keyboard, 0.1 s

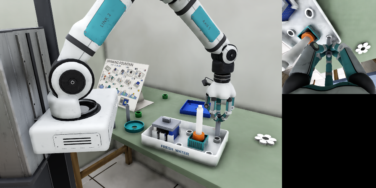R 294 384 762, 1 100 0, 84 -1 -54, 12, tips 0 -14 145, 13 -4 146, 8 11 146, -9 12 146, -14 -4 146. Base. Camera 506, -1 34 94, 100 4 0

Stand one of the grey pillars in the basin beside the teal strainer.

> f6 z8
